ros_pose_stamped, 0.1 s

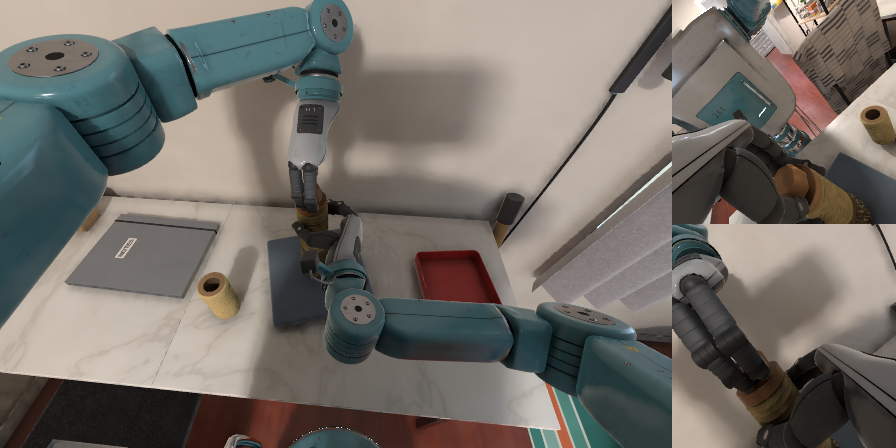R 484 76 204, 62 74 -26, 77 -64 0, 47, tips 15 15 124, 21 76 125, 4 78 125. L 483 76 266, -1 -1 -100, 100 0 -1, 37, tips 15 -20 124, 21 -73 125, 4 -72 125. Base. Head 5 50. Camera 155 6 582, 64 5 -77, 8 -100 0
right_pose: {position: {x: 0.4843, y: 0.0756, z: 0.2043}, orientation: {x: -0.719, y: -0.336, z: -0.552, w: 0.255}}
right_gripper: {position: 0.0475}
right_thumb: {thumb_x: 0.0149, thumb_y: 0.0146, thumb_z: 0.1243}
right_index: {index_x: 0.0205, index_y: 0.0764, index_z: 0.1251}
right_middle: {middle_x: 0.0043, middle_y: 0.0777, middle_z: 0.1253}
left_pose: {position: {x: 0.4828, y: 0.0765, z: 0.2659}, orientation: {x: -0.708, y: -0.706, z: 0.008, w: 0.000}}
left_gripper: {position: 0.0373}
left_thumb: {thumb_x: 0.0154, thumb_y: -0.0203, thumb_z: 0.1240}
left_index: {index_x: 0.0212, index_y: -0.0726, index_z: 0.1253}
left_middle: {middle_x: 0.0038, middle_y: -0.0725, middle_z: 0.1252}
base: {forward: 0.0000, left: 0.0000, turn_left: 0.000}
head: {pan: 0.083, tilt: 0.873}

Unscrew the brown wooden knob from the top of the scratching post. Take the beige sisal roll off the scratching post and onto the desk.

right_pose: {position: {x: 0.4837, y: 0.0751, z: 0.2042}, orientation: {x: -0.719, y: -0.337, z: -0.552, w: 0.255}}
right_gripper: {position: 0.0327}
right_thumb: {thumb_x: 0.0182, thumb_y: 0.0540, thumb_z: 0.1123}
right_index: {index_x: 0.0207, index_y: 0.0498, index_z: 0.1181}
right_middle: {middle_x: 0.0040, middle_y: 0.0613, middle_z: 0.1210}
left_pose: {position: {x: 0.4841, y: 0.0769, z: 0.2670}, orientation: {x: -0.718, y: -0.696, z: 0.000, w: -0.001}}
left_gripper: {position: 0.0294}
left_thumb: {thumb_x: 0.0154, thumb_y: -0.0222, thumb_z: 0.1235}
left_index: {index_x: 0.0212, index_y: -0.0658, index_z: 0.1248}
left_middle: {middle_x: 0.0039, middle_y: -0.0668, middle_z: 0.1247}
base: {forward: -0.0002, left: 0.0000, turn_left: 0.000}
